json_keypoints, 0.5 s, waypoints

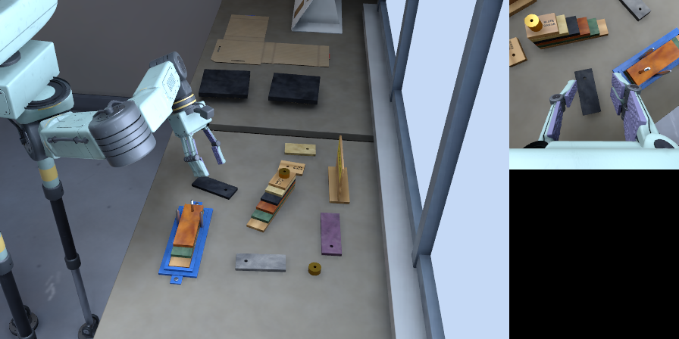R 572 103 87, 45 -27 -85, -49 -87 2, 58. Base. Camera 885 -1007 971, -14 77 -62, 98 19 2
{"arm": {"points": [518.5, 135.5, 189.1, 591.2, 137.0, 86.1, 553.4, 69.0, 87.7]}, "base": [0.0, 0.0, 0.000]}

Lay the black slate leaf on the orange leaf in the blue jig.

{"arm": {"points": [510.7, 164.6, 158.3, 587.8, 163.4, 58.5, 561.4, 91.0, 69.3]}, "base": [-0.1, 0.0, 0.000]}
